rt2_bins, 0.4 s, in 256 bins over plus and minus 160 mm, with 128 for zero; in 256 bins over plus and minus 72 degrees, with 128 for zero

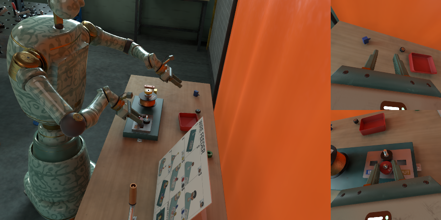R 490 5 60, 72 30 -63, 39 -92 0, 34. L 609 333 128, 79 21 -57, 26 -97 1, 43. Base. Camera 863 -1122 886, -18 82 -54, 96 27 9

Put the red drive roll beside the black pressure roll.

0 128 128 128 128 128 128 145 128 128 128 128 128 128 155 128 128 128
